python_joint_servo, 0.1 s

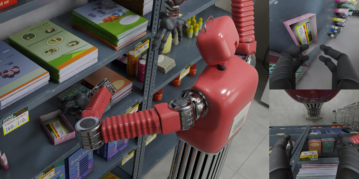R joints 162 13 -114 101 -23 84 157, 291 0 1356, 0 0 -100, 0 100 0, 126, tips 18 -74 147, 18 74 147, -18 74 147, -18 -74 147. L joints 75 55 -89 117 28 -93 -61, 560 352 1003, 59 47 -66, 32 61 72, 29, tips 18 23 147, 18 -23 147, -18 -23 146, -18 23 147. Torso joints 506. Camera -472 1240 2294, 45 -62 -64, -76 -64 8
right.servo_j([2.836, 0.234, -1.989, 1.766, -0.399, 1.459, 2.748])
right.gripper.move(0.126)
right.move_thumb(0.018, -0.074, 0.147)
right.move_index(0.018, 0.074, 0.147)
right.move_middle(-0.018, 0.074, 0.147)
right.move_ring(-0.018, -0.074, 0.147)
left.servo_j([1.306, 0.961, -1.559, 2.038, 0.489, -1.628, -1.064])
left.gripper.move(0.029)
left.move_thumb(0.018, 0.023, 0.147)
left.move_index(0.018, -0.023, 0.147)
left.move_middle(-0.018, -0.023, 0.146)
left.move_ring(-0.018, 0.023, 0.147)
torso.move(0.506)

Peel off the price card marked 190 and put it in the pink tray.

left.servo_j([1.293, 0.962, -1.642, 2.168, 0.216, -1.659, -1.059])
left.gripper.move(0.030)
